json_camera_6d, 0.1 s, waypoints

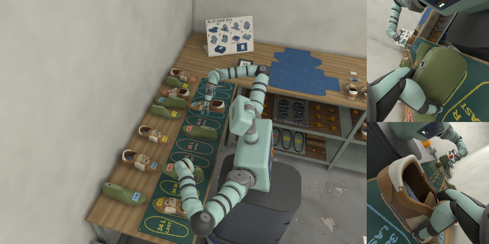R 149 -108 1827, -20 64 74, -29 68 -67, 65, tips 12 0 104, 18 77 105, 4 79 105. L 8 258 1468, -20 64 74, -28 69 -67, 57, tips 14 -6 105, 18 -75 105, 3 -76 105. Base. Camera 1348, 1 -70 -72
{"right": {"position": [0.149, -0.108, 1.827], "rotation": [0.936, 0.347, -0.054, -0.291, 0.681, -0.672], "gripper": 0.065, "thumb": [0.012, 0.000, 0.104], "index": [0.018, 0.077, 0.105], "middle": [0.004, 0.079, 0.105]}, "left": {"position": [0.008, 0.258, 1.468], "rotation": [0.938, 0.343, -0.046, -0.284, 0.687, -0.669], "gripper": 0.057, "thumb": [0.014, -0.006, 0.105], "index": [0.018, -0.075, 0.105], "middle": [0.003, -0.076, 0.105]}, "base": [0.000, 0.000, 0.000]}

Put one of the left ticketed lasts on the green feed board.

{"right": {"position": [0.149, -0.109, 1.827], "rotation": [0.934, 0.355, -0.053, -0.296, 0.681, -0.670], "gripper": 0.049, "thumb": [0.012, 0.008, 0.104], "index": [0.018, 0.070, 0.106], "middle": [0.004, 0.078, 0.105]}, "left": {"position": [0.009, 0.256, 1.468], "rotation": [0.938, 0.343, -0.045, -0.283, 0.687, -0.670], "gripper": 0.043, "thumb": [0.015, -0.041, 0.097], "index": [0.017, -0.051, 0.103], "middle": [0.004, -0.065, 0.104]}, "base": [0.001, -0.108, 0.000]}
